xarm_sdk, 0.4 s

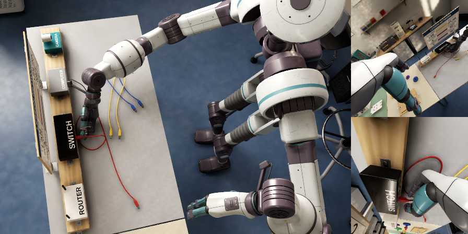R 785 100 52, 27 96 -7, -17 -3 -99, 11, tips 21 36 153, 23 80 154, 9 55 92. L 372 535 526, 0 0 -100, -100 0 0, 119, tips 21 14 152, 30 -130 154, 6 -130 154. Base. Camera 662 674 1711, -16 -35 -92, -98 13 12
right.set_servo_cartesian([785.1, 99.8, 51.7, -94.3, 8.8, -16.4])
right.set_gripper_position(81)
right.move_thumb(21.1, 35.6, 152.9)
right.move_index(23.2, 80.1, 154.4)
right.move_middle(8.8, 54.5, 92.4)
left.set_servo_cartesian([372.2, 534.9, 526.4, -179.9, -0.2, -90.0])
left.set_gripper_position(850)
left.move_thumb(21.4, 13.6, 151.9)
left.move_index(29.9, -129.6, 153.6)
left.move_middle(5.8, -130.1, 154.5)
base.move(0.0, 0.0, 0.0)

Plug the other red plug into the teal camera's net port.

right.set_servo_cartesian([764.3, 74.5, 64.3, -94.3, 8.8, -16.4])
right.set_gripper_position(69)
right.move_thumb(21.1, 37.2, 153.0)
right.move_index(23.1, 79.5, 154.3)
right.move_middle(8.8, 54.5, 92.6)
left.set_servo_cartesian([372.4, 534.7, 526.8, -179.9, -0.2, -90.0])
base.move(-0.1, 0.0, 0.0)
